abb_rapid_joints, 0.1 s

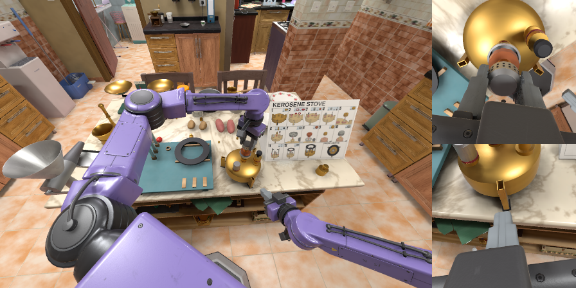R joints 91 39 54 125 -10 41 -99, 441 11 104, 53 63 -57, 77 -64 0, 0. L joints 99 35 79 86 -51 -102 67, 559 150 202, 0 0 -100, -26 -97 0, 39. Torso joints 769. Base. Head 31 49. Camera 117 40 702, 56 34 -75, 51 -86 0
T_ROB_R: MoveAbsJ [91.1,38.9,54.4,125.2,-10.5,41.2,-99.4], vmax, fine, tool0;
T_ROB_R: g_MoveTo 0.0;
T_ROB_L: MoveAbsJ [98.8,34.8,78.9,85.9,-50.5,-101.8,66.7], vmax, fine, tool0;
T_ROB_L: g_MoveTo 38.8;
Set_torso [769.2];
Set_base [0.0,0.0,0.0];
Set_head [31.0,49.0];

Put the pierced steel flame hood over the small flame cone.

T_ROB_L: MoveAbsJ [98.2,34.8,78.6,85.9,-51.4,-100.8,66.4], vmax, fine, tool0;
T_ROB_L: g_MoveTo 33.9;
Set_head [30.9,49.0];
